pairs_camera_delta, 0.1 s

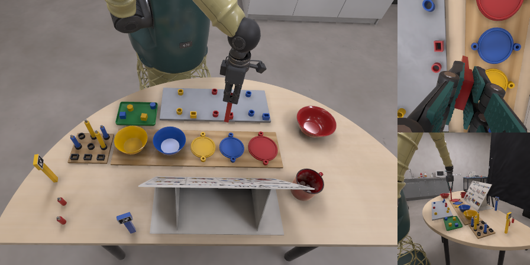R 112 -123 862, -4 59 81, -28 77 -57, 11. Camera 827, 4 -58 -81

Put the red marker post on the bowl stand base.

position x=+10 y=-21 z=+25 rotation rx=+0.3 ry=-4.9 rz=-6.9 grip=-11
